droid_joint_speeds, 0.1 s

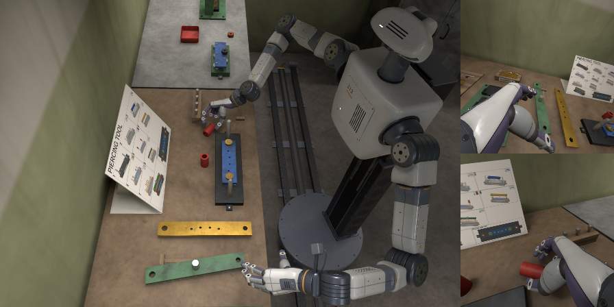R joints 26 76 -66 112 -7 -39 150, 515 -363 46, 49 46 -74, 68 -73 0, 47, tips 15 16 125, 24 78 125, 6 78 126, -10 40 66, -22 39 59. L joints 12 44 13 100 82 -72 24, 544 341 227, 7 -77 -64, -100 -9 0, 96, tips 15 12 123, 21 -106 124, 4 -106 125, -13 -107 122, -28 -104 102. Torso joints 733. Base. Camera 788 676 1219, -21 -58 -79, -96 28 4

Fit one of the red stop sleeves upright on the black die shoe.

[-0.08, -0.14, -0.02, -0.17, -0.20, 0.04, 0.12, 0.51, 0.000, 0.000, 0.000, 0.000, 0.000, 0.000, 0.000, 0.000, 0.000, 0.000, 0.000, 0.000, 0.000, 0.000, 0.000, -0.02, 0.00, 0.01, 0.00, 0.00, 0.00, -0.01, 0.00, 0.000, 0.000, 0.000, 0.000, 0.000, 0.000, 0.000, 0.000, 0.000, 0.000, 0.000, 0.000, 0.000, 0.000, 0.000, 0.005, 0.000, 0.000, 0.00]
